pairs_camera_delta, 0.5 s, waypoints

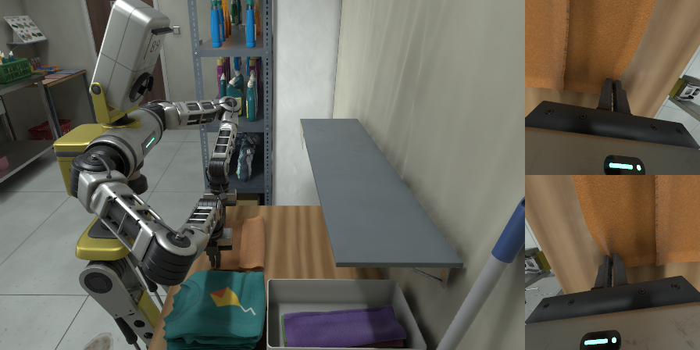R -142 266 1065, 1 82 57, 100 -3 2, 5. L -147 170 1257, 1 94 35, -100 2 -2, 4. Base. Camera 1559, -1 -89 -45

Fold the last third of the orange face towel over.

R: position x=+4 y=+3 z=+1 rotation rx=-0.2 ry=-0.1 rz=-0.1 grip=+2 | L: position x=+5 y=+2 z=+1 grip=+2 | base forward=+0 left=+0 turn_left=+0.0
